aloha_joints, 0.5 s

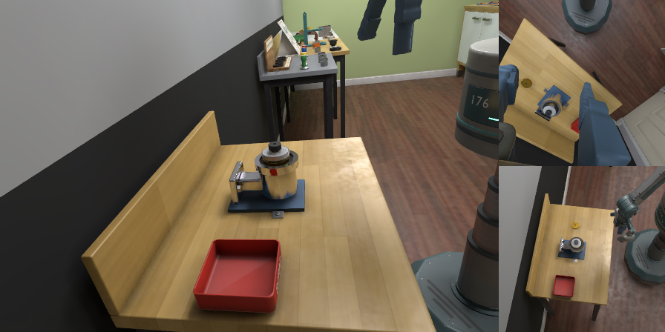R joints -12 22 108 0 50 12, 518 102 295, 0 0 -100, 0 100 0, 90. Torso joints 323. Base. Camera 913 591 389, -18 -88 -45, -96 26 -14
[-0.206, 0.379, 1.888, -0.001, 0.874, 0.206, 1.00, 0.323, 0.000, 0.000, 0.000]

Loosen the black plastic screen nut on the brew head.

[-0.206, 0.373, 1.893, -0.001, 0.874, 0.207, 1.00, 0.323, 0.097, 0.020, 0.000]
